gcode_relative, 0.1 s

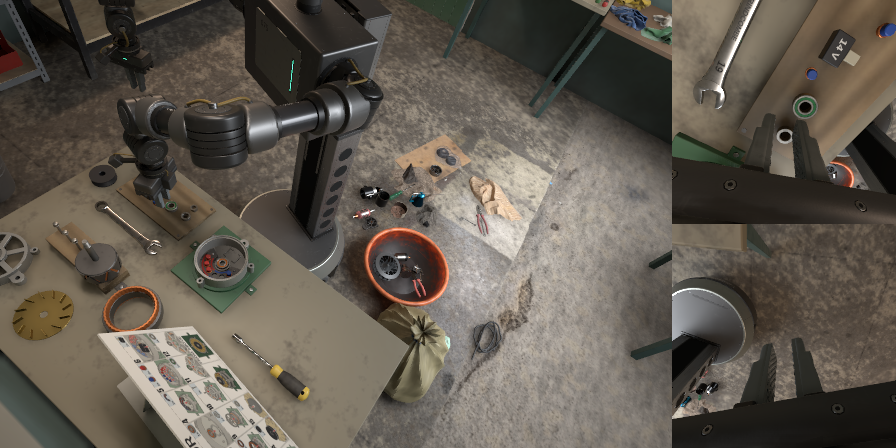R 418 -322 122, 0 0 -100, 60 -80 0, 18. L 519 92 87, 0 -1 -100, -78 -63 1, 20. Base. Camera 646 783 973, -45 -37 -81, -80 58 18

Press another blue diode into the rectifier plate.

T2 G91 G1 X2.8 Y-15.1 Z-0.7 A0.0 B-0.4 C-2.8 S19.6
